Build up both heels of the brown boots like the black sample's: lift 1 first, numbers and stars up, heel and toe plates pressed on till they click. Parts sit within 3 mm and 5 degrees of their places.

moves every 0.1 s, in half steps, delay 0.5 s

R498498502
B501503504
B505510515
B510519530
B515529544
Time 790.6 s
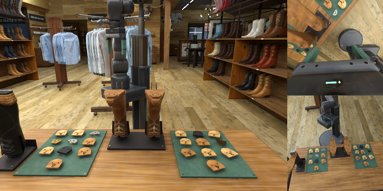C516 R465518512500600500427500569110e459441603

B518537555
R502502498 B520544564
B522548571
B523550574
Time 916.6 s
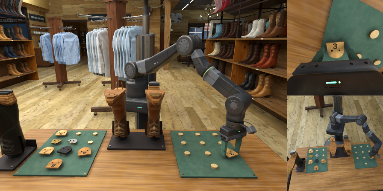C516 R597622436500600500408500460070e558507498

R473422512
R451410522500502500500
R436408529500504500500
R430412531500506500500
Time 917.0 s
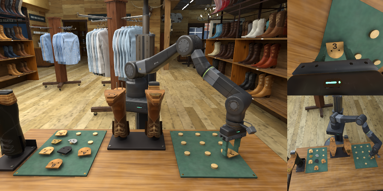C516 R597622436500600500408500460056e558507498

R428414531500508502500
R428414531500510502500
R428414533502512502500
R426414533502514500500
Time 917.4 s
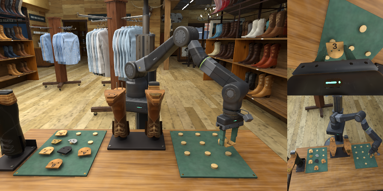C516 R591608438500600500408500460056e552494502

R426416531500514500500
R426416533500514500500
R424418534500514502500
R422420532500514502500
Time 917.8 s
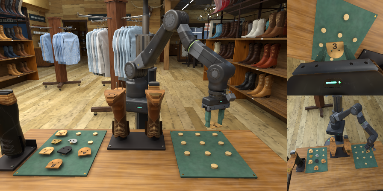C516 R577589444500600499406500466056e541475510

R420422532502516502500
R416424532502516500500
R410432531500514500500
R406440531500514502500
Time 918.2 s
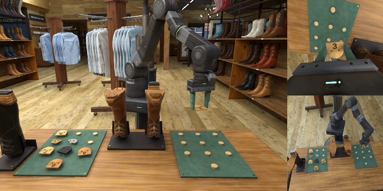C516 R561571451501600500403501476056e527460520

R402454531500514502500
R396466530500512500500
R390478530500510500500
R388488532502508502500
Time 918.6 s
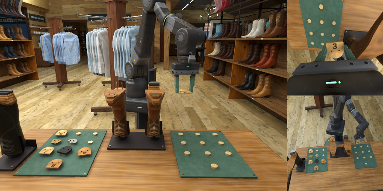C516 R544555458500600500401500487056e513450532

R388496532502506502500
R388500530500504502500
R388504530
R390506532500502502500
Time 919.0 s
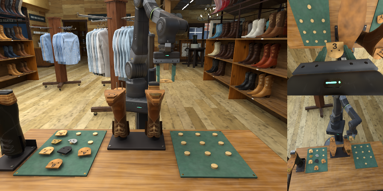C516 R523545464501600499400501496056e501444544

R398508529
R408510525
R429510519
R451508514
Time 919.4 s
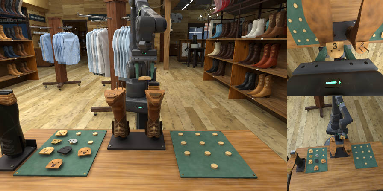C516 R500543470501600500400501501056e493441552

R474504506
hold
R500500500
hold
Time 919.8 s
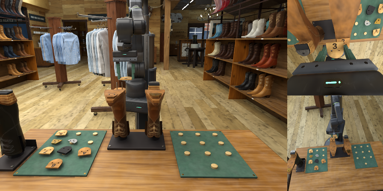C516 R478545477501600500400501502056e489440556

hold
hold
hold
R498500500
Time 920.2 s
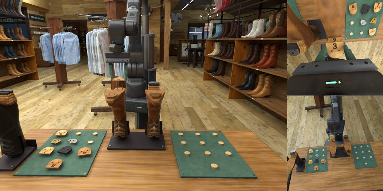C516 R471546478500600500400500502056e488440556

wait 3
R500510502
R500520502500500502500
R500522502
R502518500
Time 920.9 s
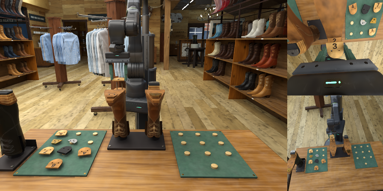C516 R471546478500600500400500502056e488440556

hold
hold
hold
R498518500
R498534500
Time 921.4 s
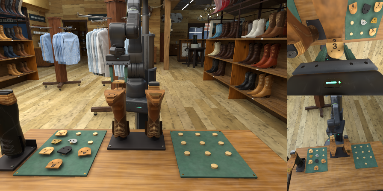C516 R471550478499600500400499502056e488441554

R500536502
R500526502500500500510
R500514502
hold
